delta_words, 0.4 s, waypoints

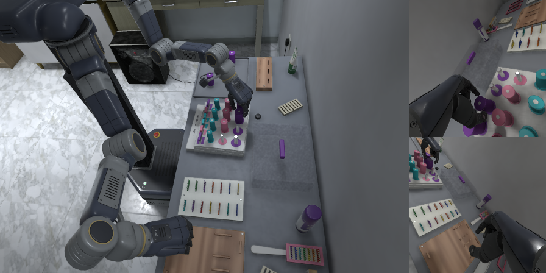R -144 634 139, 0 100 0, 95 0 31, 17, tips 15 24 124, 15 69 126, 6 44 74, -10 40 66, -21 39 60. L 43 774 639, 0 100 0, -70 0 71, 25, tips 15 -18 125, 15 -73 126, 6 -44 65, -10 -41 57, -22 -41 51. Base. Camera 881, -10 82 56, 99 12 0

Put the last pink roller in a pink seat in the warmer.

R right 0 tipaway 0 close 1t500500500i500500500m500500500r500500500l500500500 L left 8 up 41 away 43 tipaway 0 close 1t500499500i500498500m500500508r500501505l501502507
